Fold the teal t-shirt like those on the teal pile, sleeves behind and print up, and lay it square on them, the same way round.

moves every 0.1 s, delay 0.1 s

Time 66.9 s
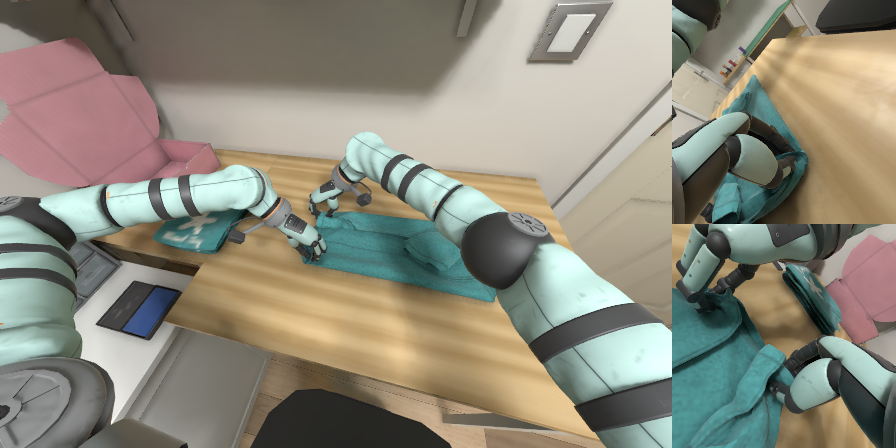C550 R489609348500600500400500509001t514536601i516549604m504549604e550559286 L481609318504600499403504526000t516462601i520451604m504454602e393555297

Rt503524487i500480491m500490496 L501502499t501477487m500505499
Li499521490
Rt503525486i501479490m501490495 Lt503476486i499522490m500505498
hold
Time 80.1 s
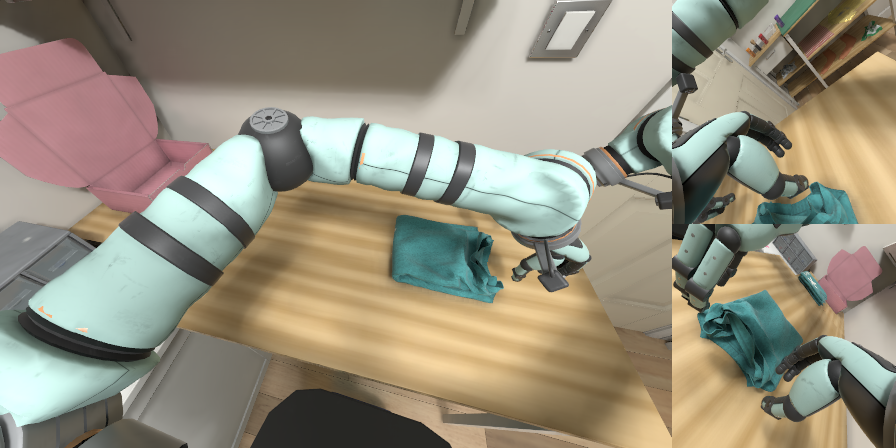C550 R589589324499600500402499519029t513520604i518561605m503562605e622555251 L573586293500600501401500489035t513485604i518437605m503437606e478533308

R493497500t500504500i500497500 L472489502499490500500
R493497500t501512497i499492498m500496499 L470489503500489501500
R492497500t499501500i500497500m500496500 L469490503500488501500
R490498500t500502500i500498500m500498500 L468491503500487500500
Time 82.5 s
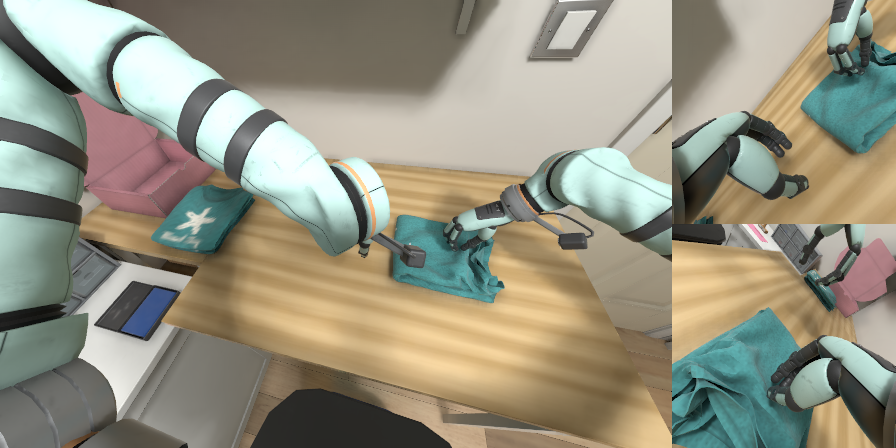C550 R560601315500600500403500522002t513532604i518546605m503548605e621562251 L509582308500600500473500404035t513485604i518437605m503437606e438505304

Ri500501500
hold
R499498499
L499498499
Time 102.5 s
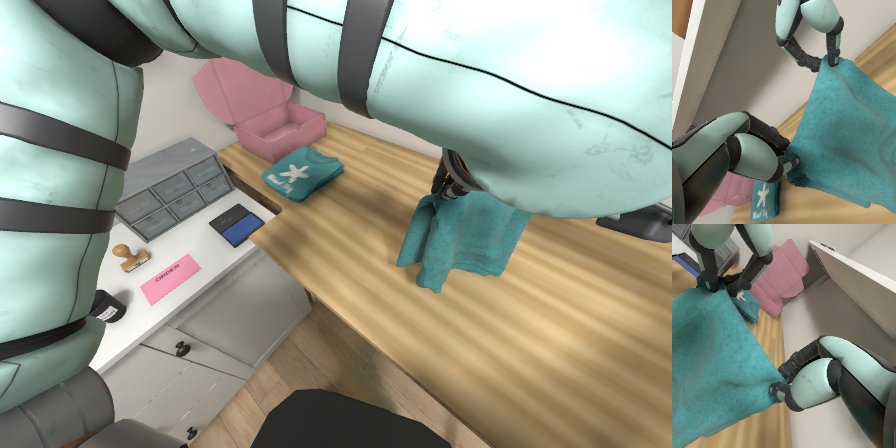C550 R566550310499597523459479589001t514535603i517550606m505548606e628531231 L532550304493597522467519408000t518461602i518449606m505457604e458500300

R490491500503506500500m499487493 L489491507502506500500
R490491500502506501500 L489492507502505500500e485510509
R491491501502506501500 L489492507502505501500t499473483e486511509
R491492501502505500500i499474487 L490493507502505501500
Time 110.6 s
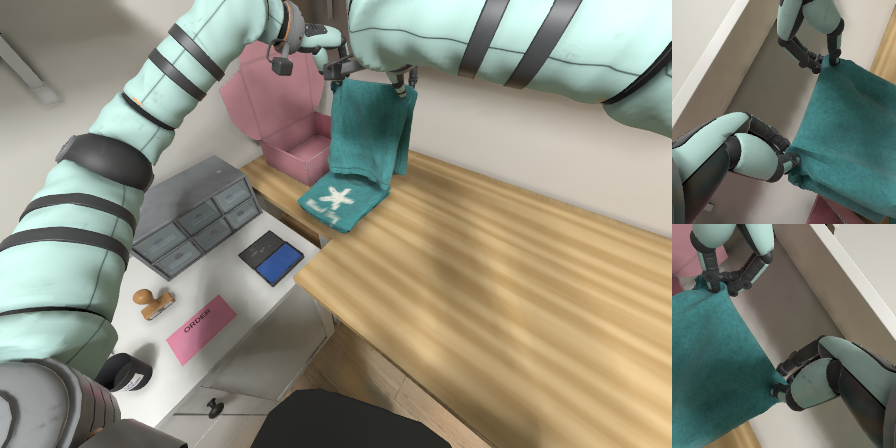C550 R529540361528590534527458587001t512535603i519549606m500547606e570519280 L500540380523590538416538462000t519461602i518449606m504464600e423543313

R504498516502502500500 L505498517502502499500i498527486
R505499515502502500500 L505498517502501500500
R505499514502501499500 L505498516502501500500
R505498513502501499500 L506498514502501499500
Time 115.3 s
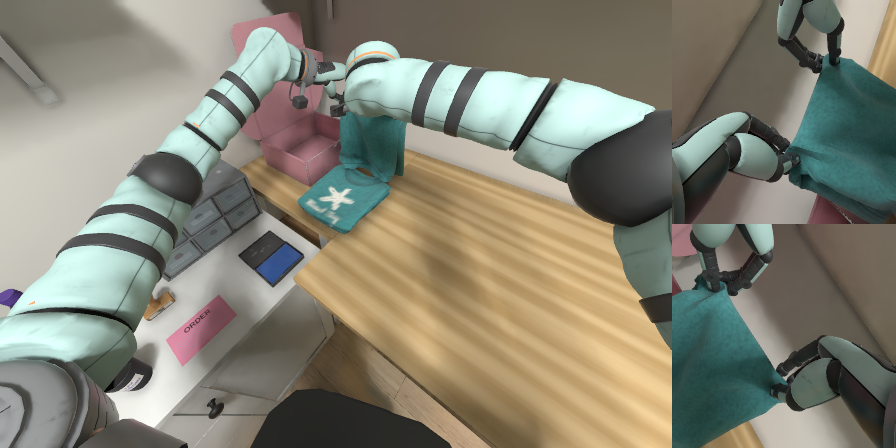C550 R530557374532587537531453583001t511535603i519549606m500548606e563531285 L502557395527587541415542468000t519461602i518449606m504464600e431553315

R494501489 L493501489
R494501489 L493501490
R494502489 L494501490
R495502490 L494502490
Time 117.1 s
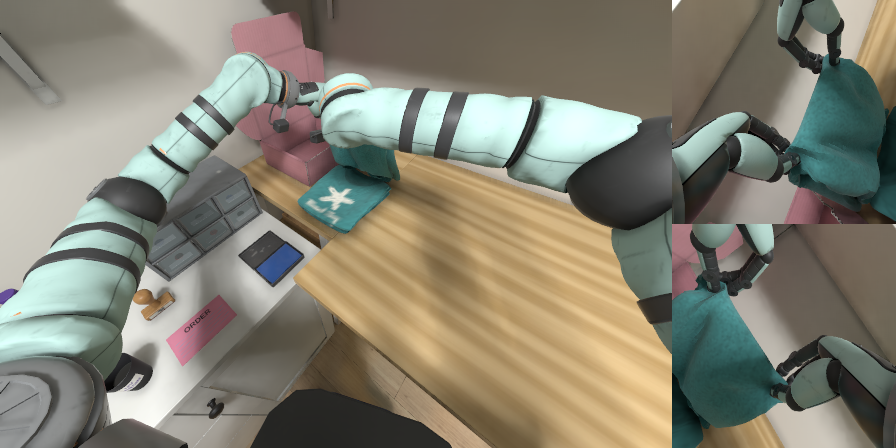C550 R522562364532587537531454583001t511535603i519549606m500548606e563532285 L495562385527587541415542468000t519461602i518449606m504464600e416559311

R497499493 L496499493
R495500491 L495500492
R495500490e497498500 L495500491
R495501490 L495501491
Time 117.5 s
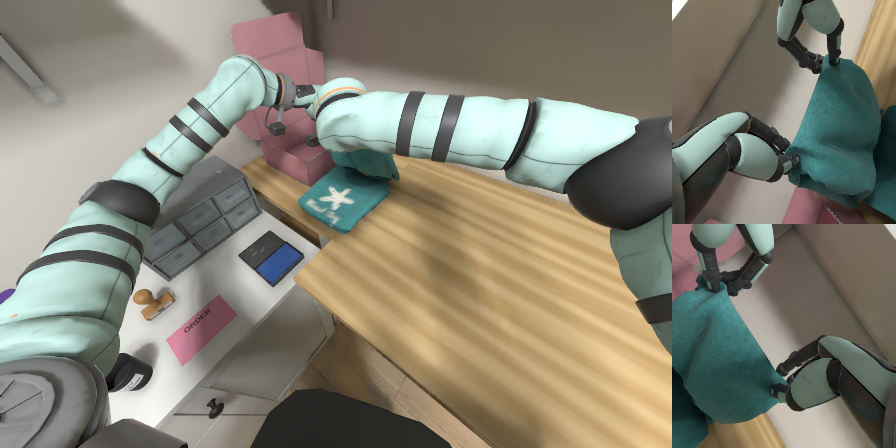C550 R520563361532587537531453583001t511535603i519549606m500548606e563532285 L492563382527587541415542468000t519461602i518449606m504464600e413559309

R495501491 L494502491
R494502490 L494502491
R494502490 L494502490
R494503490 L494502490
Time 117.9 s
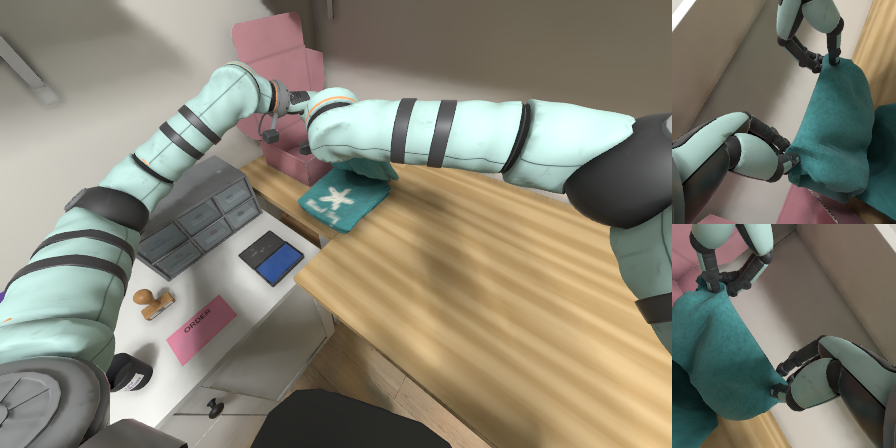C550 R517565357532587537531453583001t511535603i519549606m500548606e562532285 L489565378527587541415542468000t519461602i518449606m504464600e408560307

R494504490 L494503490
R495504490 L494504491
R495504490 L495505491
R495505491 L495505491
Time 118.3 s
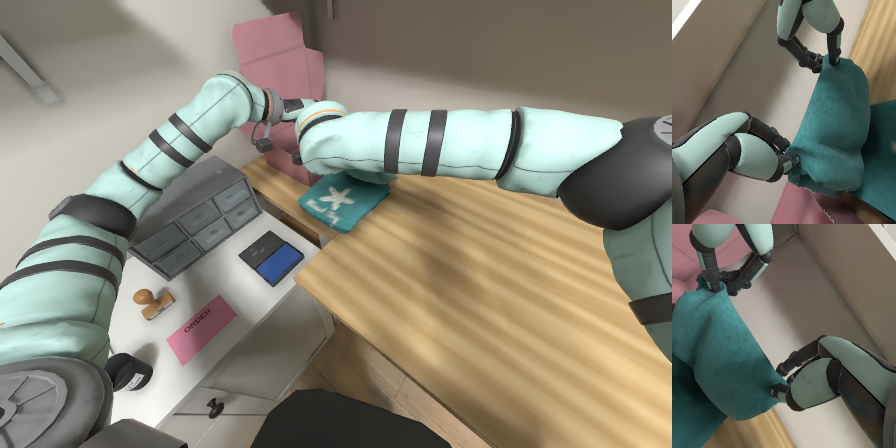C550 R514567354532587537531453583001t511535603i519549606m500548606e561533285 L487567375527587541415542468000t519461602i518449606m504464600e404562304

R496505491 L495505492
R496505492 L496504492
R497504493 L497504493
R499502495 L498501496
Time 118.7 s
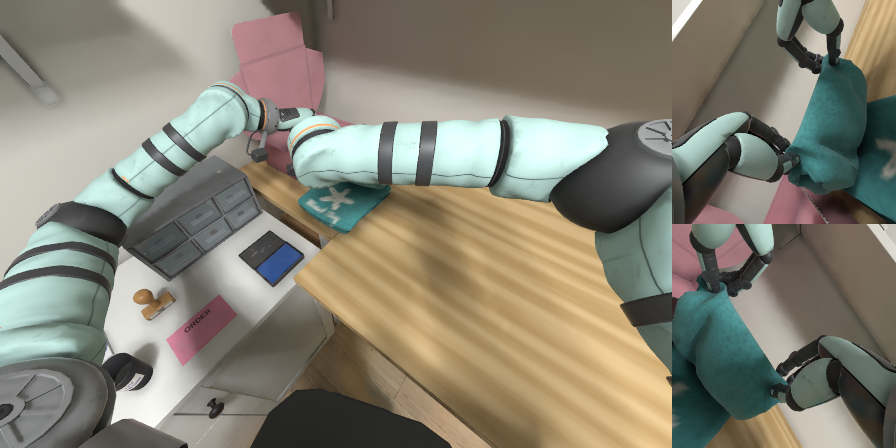C550 R512570351532587537531453583001t511535603i519549606m500548606e560534285 L485570372527587541415542468000t519461602i518449606m504464600e401563301

hold
hold
hold
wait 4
R499500496 L499501497
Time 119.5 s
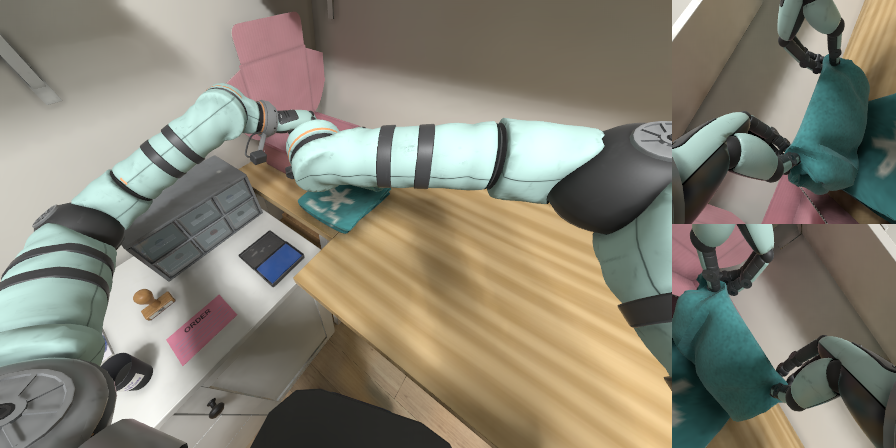C550 R512570351532587537531454583001t511535603i519549606m500548606e560534286 L484570372527587541415542468000t519461602i518449606m504464600e401563301

R498503494 L497504495
R497505493 L496505494
R496506492 L496506493
R496507492 L496507492
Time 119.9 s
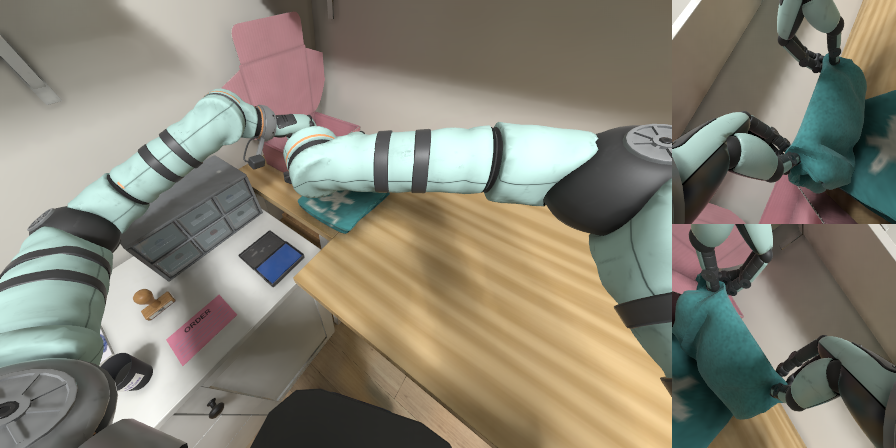C550 R510573349532587537531454583001t511535603i519549606m500548606e559535286 L483573370527587541415542468000t519461602i518449606m504464600e398564299

R496508492 L496507491
R496509491 L495508492e493500494
R495509491 L495509492e493501494
R495509491 L495509491500499500500
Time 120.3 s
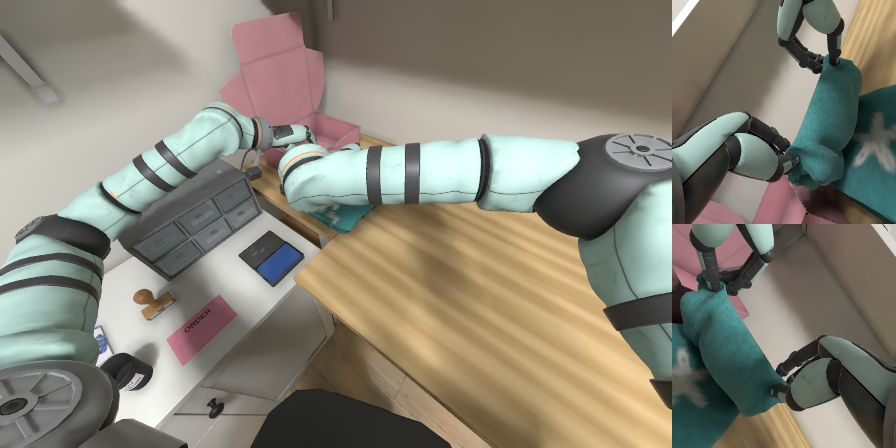C550 R508577346532587537531453583001t511535603i519549606m500548606e557537286 L481577367527587541415542468000t519461602i518449606m504464600e394564296

R496510491 L495510491
R496510491 L495510492
R495511491500499500500 L495510492
R495510491 L495510492
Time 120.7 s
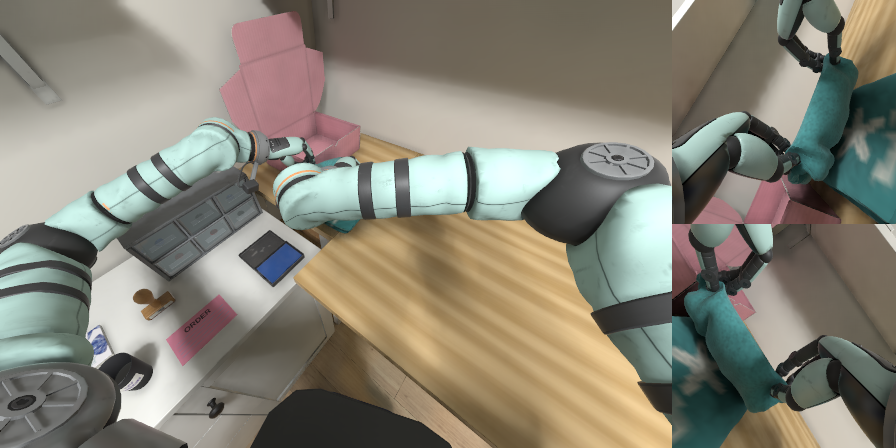C550 R506582343532587537530453583001t511535603i519549606m500548606e555539286 L478582364527587541415542467000t519461602i518449606m504464600e391566292

R496510492 L496510492
R496510492 L496510492
R496510492 L496510492
R497509493 L496509493
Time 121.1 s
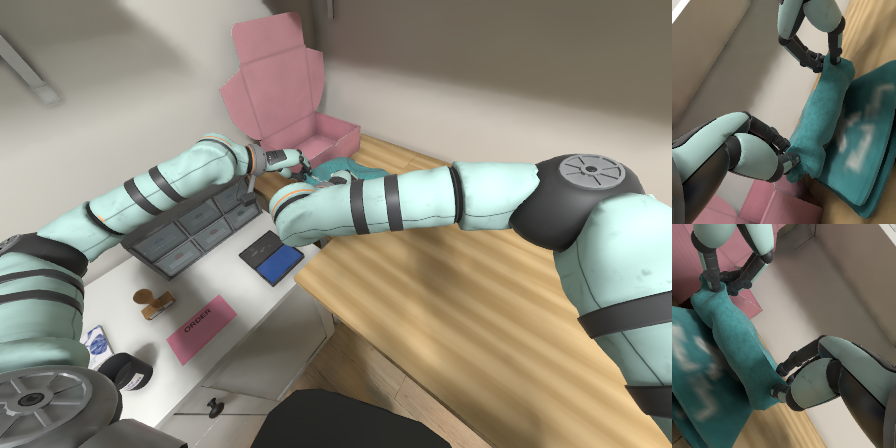C550 R504587340532587537530453583001t511535603i519549606m500548606e553542286 L476587361527587541415542467000t519461602i518449606m504464600e388567289

R497508494 L497508494
R497508494 L497508495
R498507494 L497507495
R499505495e495501500 L498505495
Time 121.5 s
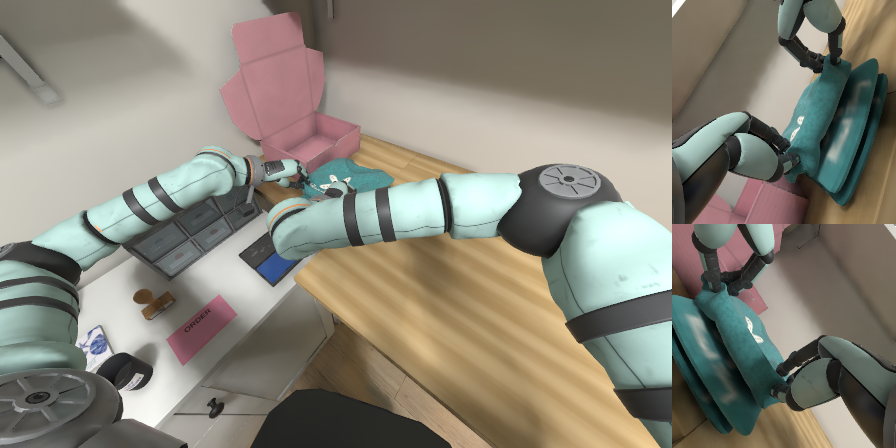C550 R502592337532587537530453583001t512535603i519549606m500548606e552544286 L474592359527587541415542467000t519461602i518449606m504464600e387569287

R499504496 L499504496
R499502497 L500502497
L500500498
hold
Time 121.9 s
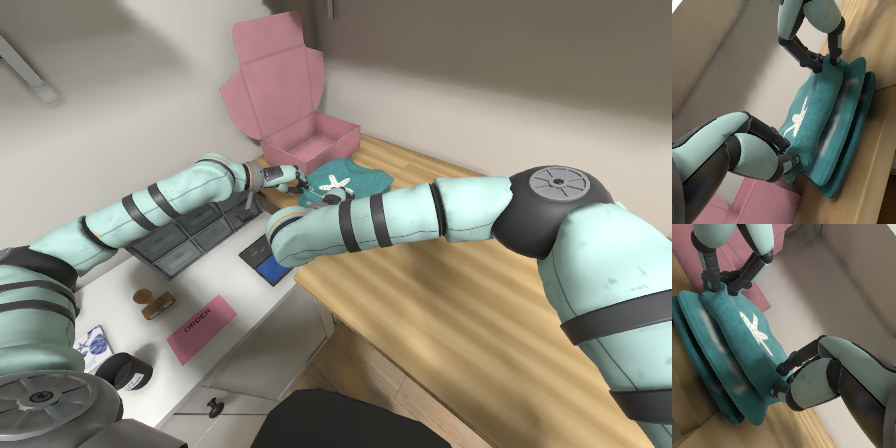C550 R501594337532587537530453583001t512535603i519549606m500548606e550544286 L473594358527587541415542467000t519461602i518449606m504464600e386569286

R501498498
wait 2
R501500497 L501499498
R500501496 L500500496
R500500495 L500501496
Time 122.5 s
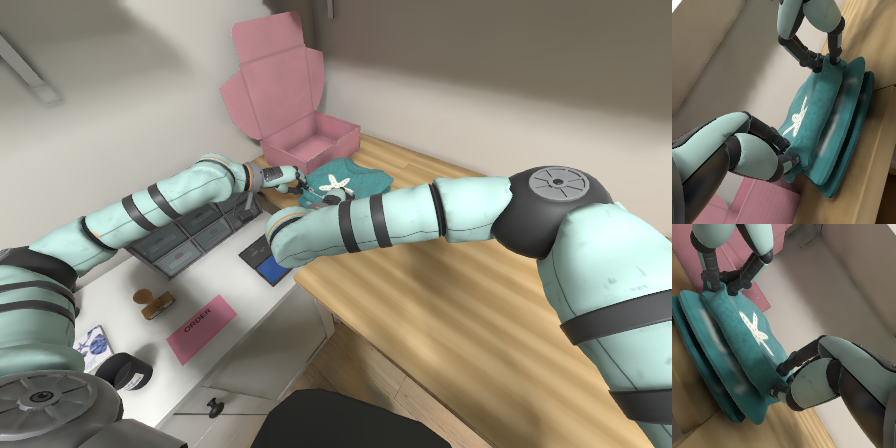C550 R501594336532587537530453583001t512535603i519549606m500548606e550544286 L473594357527587541415542467000t519461602i518449606m504464600e386569285

R500500495 L500501496
Ri497474486 L500500496
R500500497i497474487 L500499496t499474484
R500500496t504524488i498480490m504489494 L500499497t498481490i499522490m500499501
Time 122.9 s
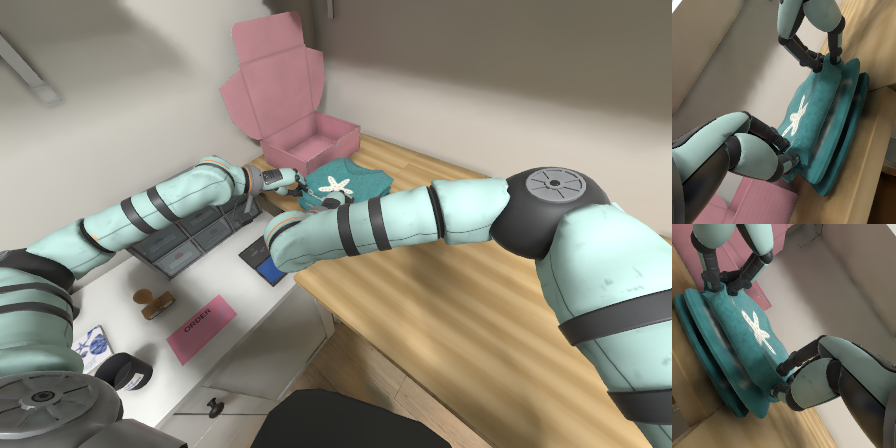C550 R501595335532587537530453583001t512534603i518549606m500548606e550544286 L473595357527587541415542467000t519461602i518449606m504464600e385569285

Rt502508497i499491496m503495497 L500499498t495496498i499511496m499492503
R500498498t501495501i500501499m502503499 L500499498t494510502i501501499m499486505
R500498498t501495501i500500499m501501499 Li502504499
Rt500490501i500505499m501507499 L500498498t494515502i501498499m499484504
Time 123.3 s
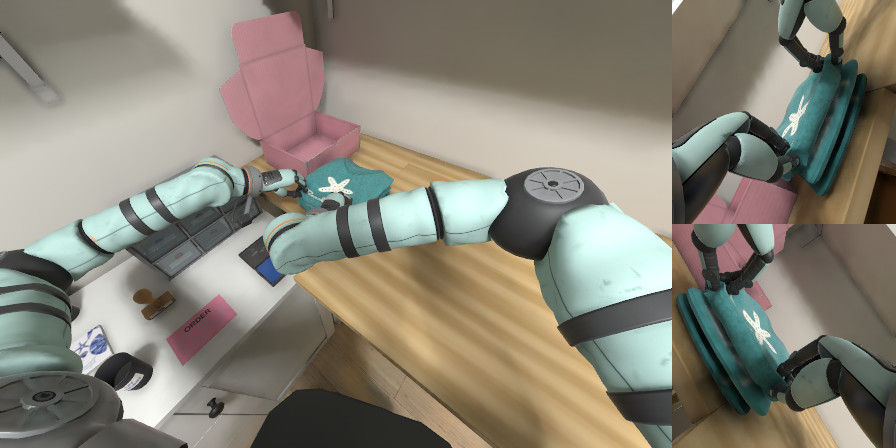C550 R500595335532587537530453583005t513532604i518550605m503549606e550544286 L473595356527587541415542467001t515466603i517448606m504455603e385569284

R501498498t500493501i500502500m501504500 Lt496509501i500500499m500493502
Rt500491500i500507500m500506500 L500498498500500501500t499509500i500494499m500493500
R500498498499500501500t500497500i500503500m500502500 Lt501501500i500498500m500500499
R500497498t500496500i500505500m500505500 L501497498499500500500t501504500i500493500m500496499
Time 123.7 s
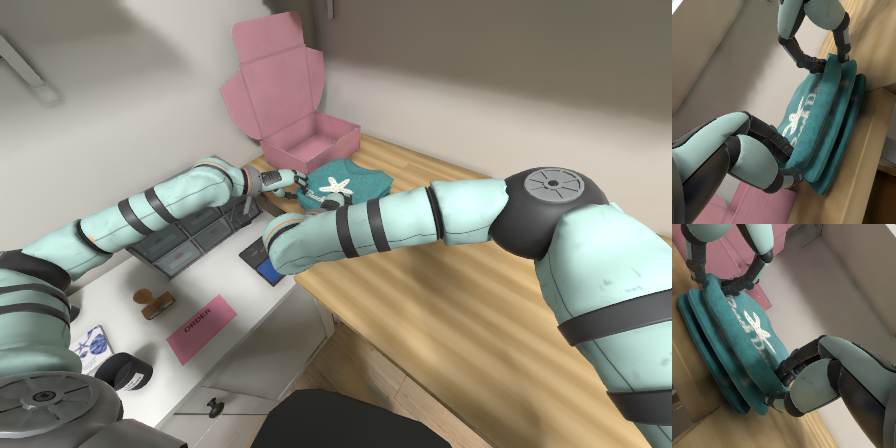C550 R500595334531588537530454584021t513522605i518556605m504555605e550544286 L472595356526587541415541467020t512478604i518445605m503444605e385569284

Rt500499500i500502500m500503500 Lt501501500i500497500m500498500
R500498498t500497500i500504500m500505500 L500498498500500501500t501504500i500495500m500495500
R500498497t500497500m500503500 L500498498500500501500
R500498496499500501500 L499497497t500503500
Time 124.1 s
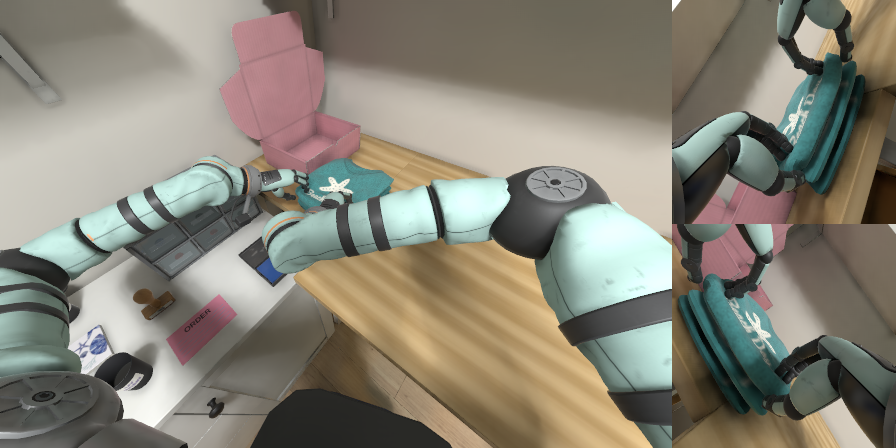C550 R500595334531588536530455584028t512519605i518560605m504560605e550544286 L472595356526588540415540467028t513480604i518440605m503440605e385568284

R499497496 L498497496499500501500
R498497495 L498497494
R497497494499501501500 L498497493499500501500
R496497493 L496497493499500501500
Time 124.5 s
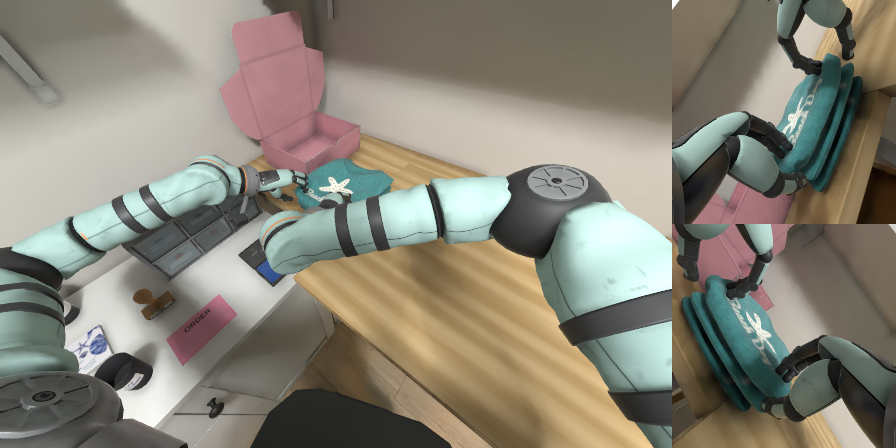C550 R499594333530589535531456584030t512518605i518560605m504561605e549543286 L471594354525588539414539466030t513482604i518440605m503439605e384566283

R495496492499500501500 L495496492498500501500
R495496491498500501500 L495496492498500501500
R495496491498500502500 L496495492499500501500
R495495491498500502500 L496495491498500502500
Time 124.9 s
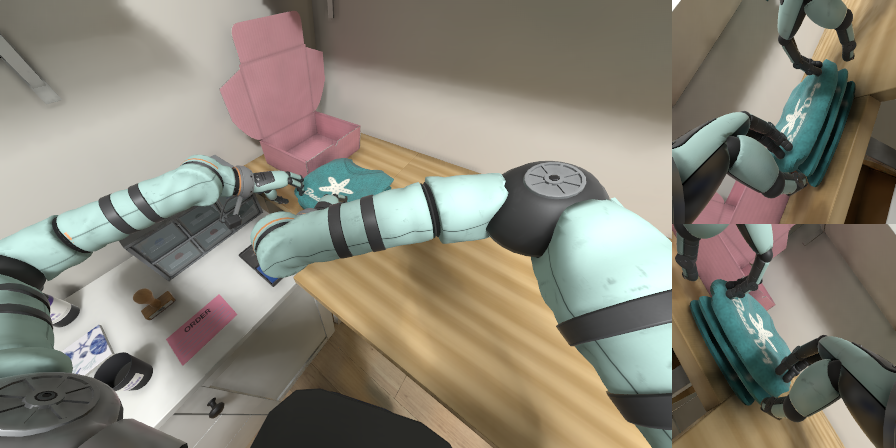C550 R497593330529590533532459585030t512518605i518560605m504561605e548542286 L469593351524590537414537465030t513482604i518440605m503439605e381563281

R496495491498500501500 L495495492
R496494492498500501500 L496494492498500502500
R496492492498500502500 L497492492497500502500
R497490492497500502500 L497490492497500502500
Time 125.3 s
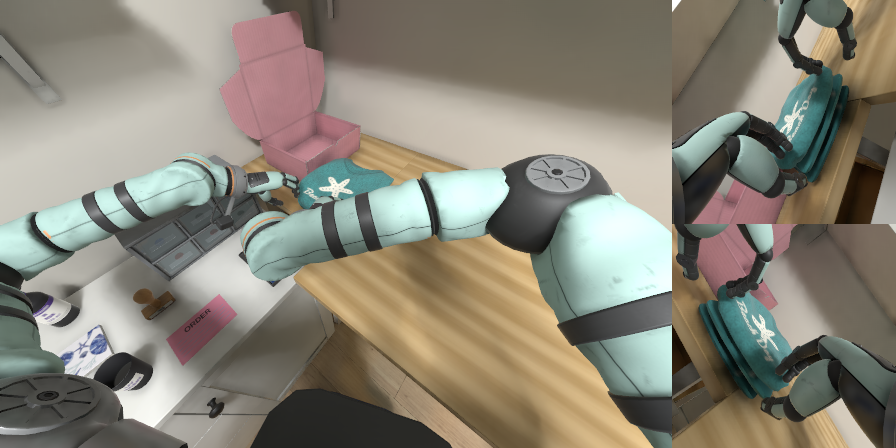C550 R494592327527592530533462587030t512518605i518560605m504561605e547539286 L467591348521592534413534464030t513482604i518440605m503439605e380558280

R497487492497500502500 L497488492497501502500
R497485491497500503500e500487498 L497485491497501502500
R497484491497500503500e499482497 L497483491497500503500
R497483491497500503500e500483497 L497482491497500503500
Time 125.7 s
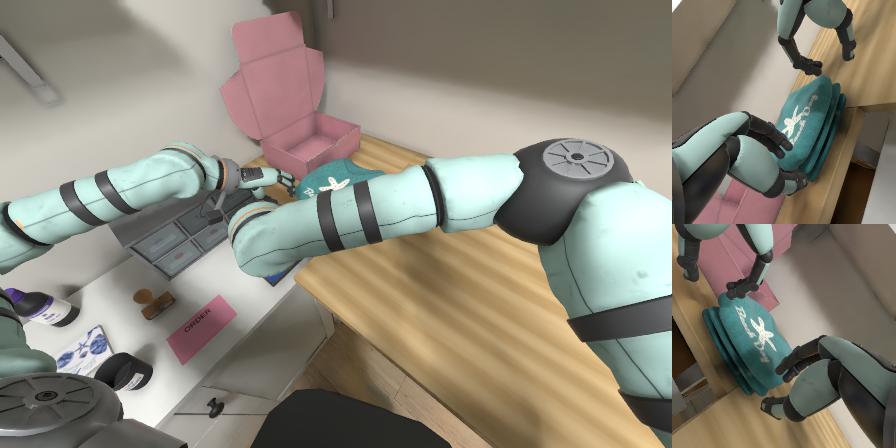C550 R493587323523594526534467588030t512518605i518560605m504561605e547533285 L465586345518594530412529463030t513482604i518440605m503439605e379551278

R498483492496500503500 L498483491496500503500
R499489494 L499489495
R500495497 L500496498
hold
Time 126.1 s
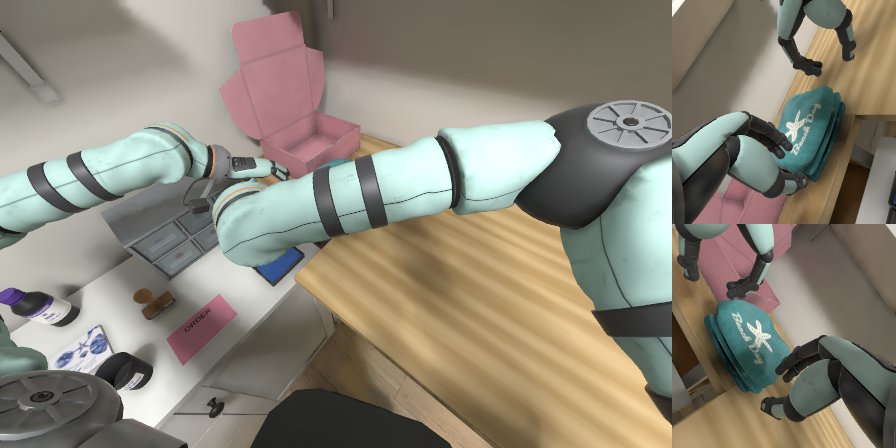C550 R491581321520595522535472589030t512518605i518560605m504561605e547528284 L463581342515595526411525462030t513482604i518440605m503439605e378547278

hold
hold
hold
R501499499
R501499500
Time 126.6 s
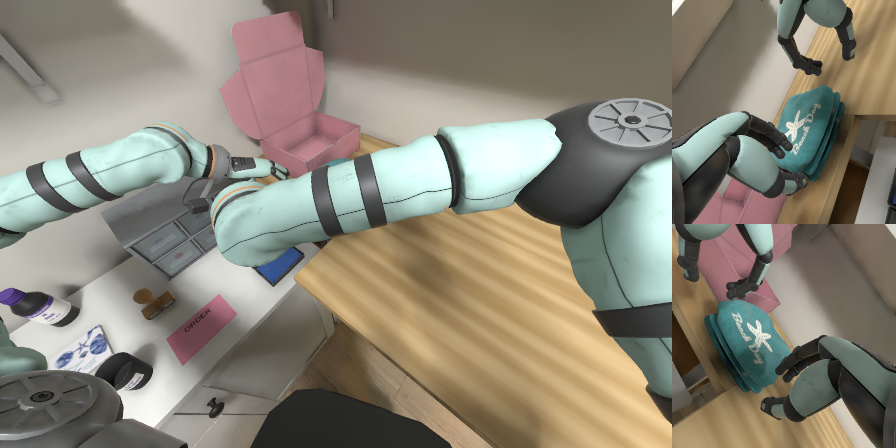C550 R491581321520595522535472589030t512518605i518560605m504561605e547529284 L463581342515595526411525462030t513482604i518440605m503439605e379547278

hold
hold
R505497496500498500500t500499500i500501500m500501500 L501496498t500501500i500499500m500499500
R510495494499496501500t500498500i500503500m500502500 L501495497499499501500t500503500i500497500m500497500
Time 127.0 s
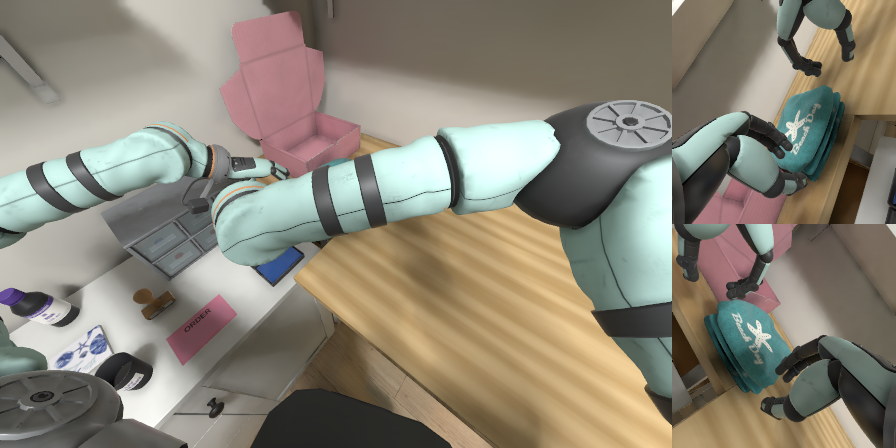C550 R492581320520595522534472590030t512518605i518561605m504561605e548528284 L464581342515595526411525462030t513482604i518439605m503439605e379547278

R513494493499495501500t500497500m500502500 L501494497498499501500
R515494493499495501500m500502500 L501494497498499501500
R517494493498494501500t500497500i500503500m500503500 L500494496498498501500t500503500i500497500m500498500
R518494493498494501500i500502500e528507501 L500493496498498501500m500498500
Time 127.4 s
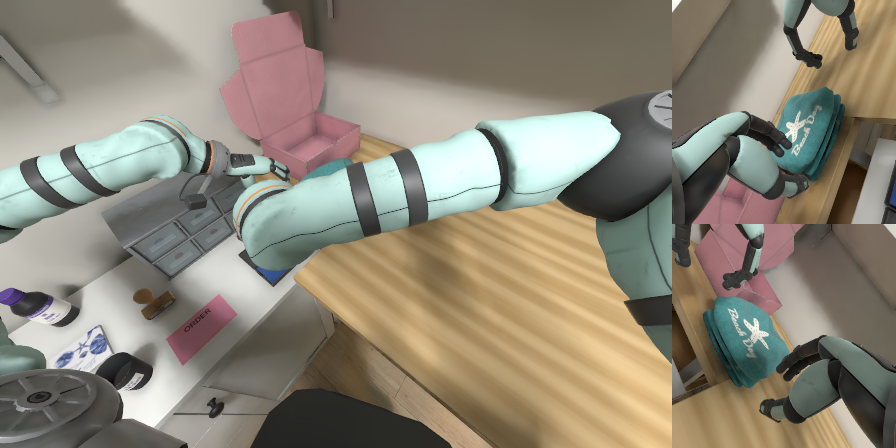C550 R499579318516596521525475594037t512515605i518564605m504564605e558528284 L463579341513596523412522459037t513486604i518436605m503436605e379545278

R519494493498493502500t500496500i500504500m500504500 L501492496497499501500t500504500i500496500m500496500
R520494492498493502500t501498500i500502500m500502500 L501492496497499501500t500502500i500498500m500498500
R522495492498493501500t501495500i500505500m500505500 L501492496498498502500t500504500i500496500m500496500
R523494493498492501500t500498500i500502500m500502500 L500492496498498502500t500502500i500498500m500498500
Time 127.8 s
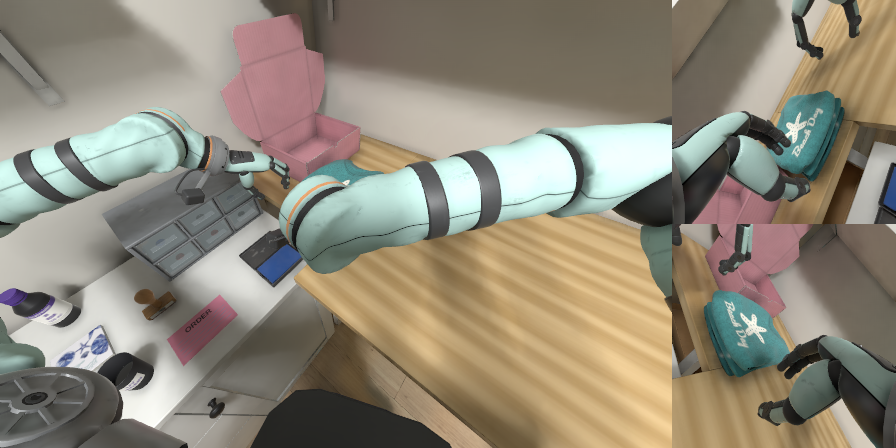C550 R507578315511597520516478596043t513512605i518568605m504568605e572531284 L463577340511597520412519456043t512488604i518432605m503433605e379544279

R525495493498491501500t500494500i500505500m500505500 L500492496497498501500t500505500i500495500m500495500
R526496492498491501500t500498500i500502500m500502500e537518491 L500491496497498501500t500502500i500498500m500498500
R526497492497491502500t500494500i500506500m500506500e537519488 L500491496497499502500t500506500i500495500m500494500
R526497494497491502500t500498500i500502500m500502500e535520486 L500491496497499502500t500502500i500498500m500498500
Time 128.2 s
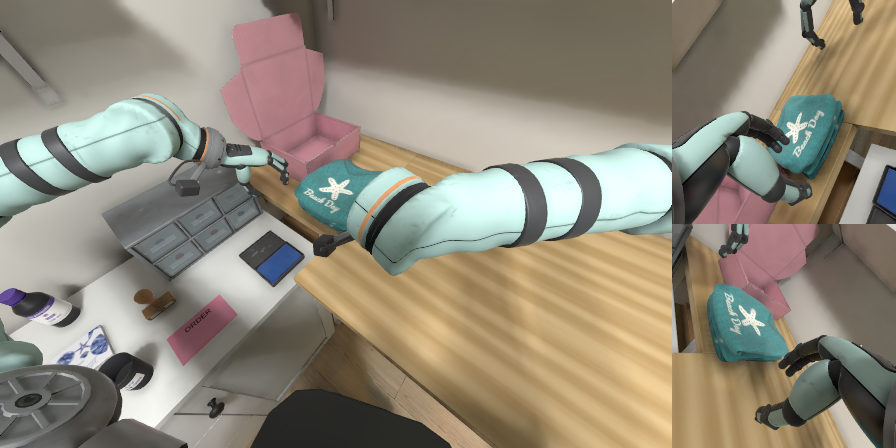C550 R519576312505598518501482598054t513506605i518573605m504573605e589538279 L463573338508599515413514453054t512494605i518427605m503427605e380542279

R527497494498491501500t500493500i500506500m500506500 L501491495497498502500t500507500i500494500m500494500
R527499494498491501500t500497500i500502500m500502500 L501492495497498502500t500503500i500498500m500498500
R528499495497491501500t500493500i500506500m500506500 L500491496497498501500t501507500i500494500m500494500
R528499495497491501500t500497500i500503500m500503500 L500491496497498501500t501503500i500498500m500498500
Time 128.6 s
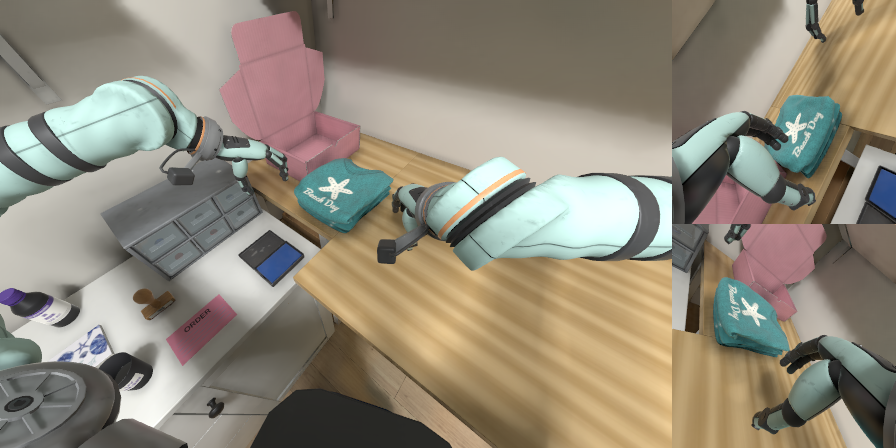C550 R531576310501599515487486598065t513500605i518578605m503578605e605545270 L463570337505599510414510450064t513499605i518422605m503422605e380540280

R528499496498491501500t500494500i500506500m500506500 L500492495497498502500t500506500i500494500m500494500
R528499497498492500500t500497500i500503500m500503500 L500492496497498502500t500503500i499497500m500497500
R527499497497492500500t500495500i500505500m500505500 L500492496497499501500t500505500i499494500m500494500
R526498497497492501500 L500493496497499501500t500503500i500497500m500497500
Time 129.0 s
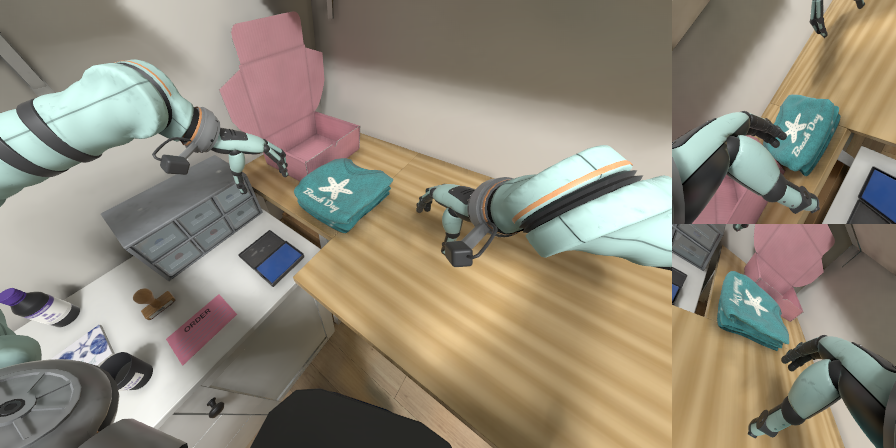C550 R543576309499599511474489596077t512494605i518584605m503583605e617549258 L462567335503600505415506447076t513505605i517416605m503417605e381539281

R525498498498492500500t500496500i500504500m500505500 L500493496497498502500t500504500i500496500m501495500
R524499499498492500500 L500493496
R523499499498493500500t500498499i500502499m500503499 L500493497498499501500t500503499i500497499m500496500
R521499499499494500500t500498499i500502499m500503499 L500494497498499501500
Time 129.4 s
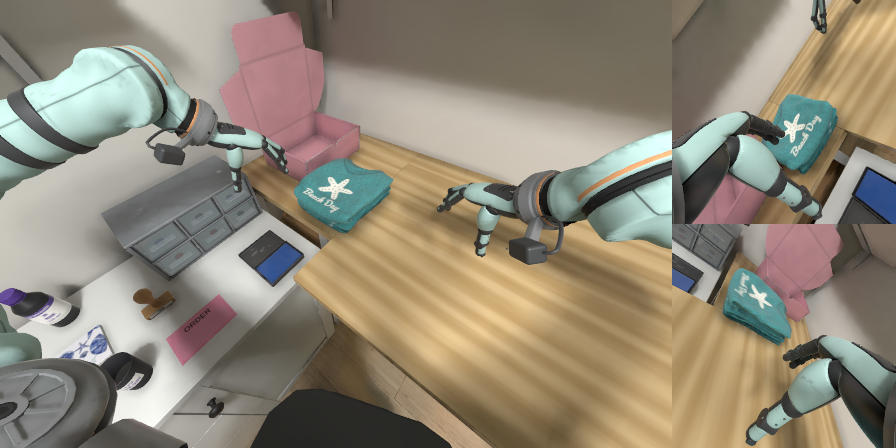C550 R553576309497600508463491593080t512491603i518586605m503587605e624551247 L462564334501600502416502445081t513508604i518413605m503413605e382538283

R518499499499495500500t500498500m500503500e506506486 L500495497498499501500t500503499i500498499m500497500
R515498499498496500500 L500495497
R509498499499498500500
R503499499500499500500i500504499
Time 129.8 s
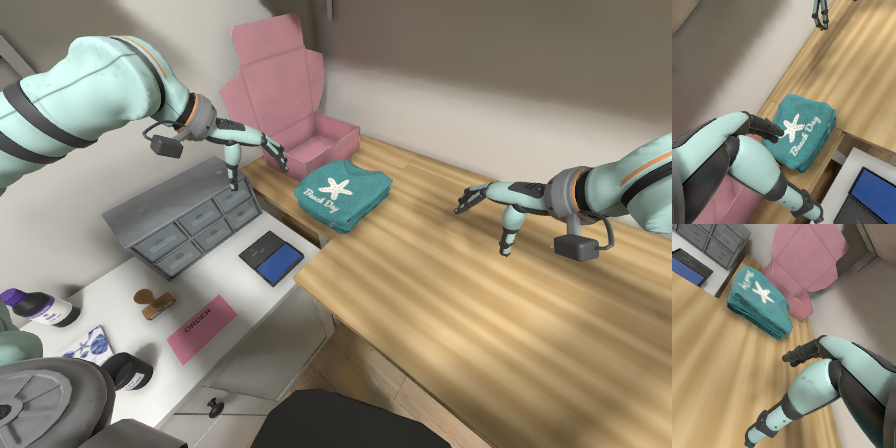C550 R558576309497600506459493591080t512490603i518585605m503590605e627553242 L462564334500600500417500445081t513510603i518411604m504410605e382538283

hold
hold
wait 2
R499499499
hold
